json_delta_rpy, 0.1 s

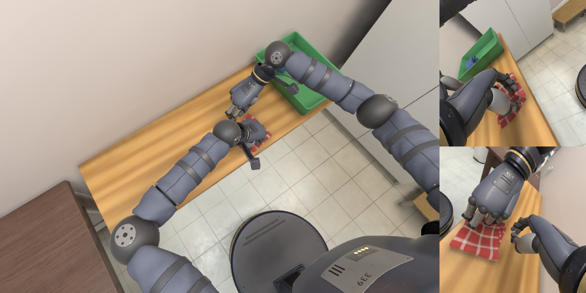R 597 -53 70, 0 2 -100, -9 100 2, 8, tips 19 63 113, 21 87 125, 4 85 125, -10 43 56, -22 42 51. L 489 -28 39, 0 2 -100, -11 99 2, 27, tips 15 -26 124, 24 -67 125, 7 -68 125, -10 -40 66, -21 -40 59. Base. Camera 303 191 751, 31 -16 -94, -48 -88 -1

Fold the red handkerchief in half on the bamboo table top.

{"right": {"position": {"x": 3.5, "y": -4.1, "z": 3.1}}, "left": {"position": {"x": -1.8, "y": 6.0, "z": 5.4}, "rotation": {"roll": 0.0, "pitch": 0.0, "yaw": 0.5}, "little": {"little_x": -0.5, "little_y": 1.0, "little_z": 0.7}}}
